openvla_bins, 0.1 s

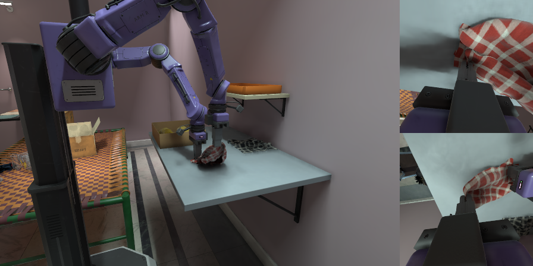R 66 39 831, 0 96 26, -37 -25 90, 3. L -11 109 996, 1 97 26, 38 24 -90, 3. Base. Camera 1191, -1 -97 -26

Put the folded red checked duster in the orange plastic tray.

128 128 128 128 128 128 9 128 125 127 128 128 128 2 128 128 128
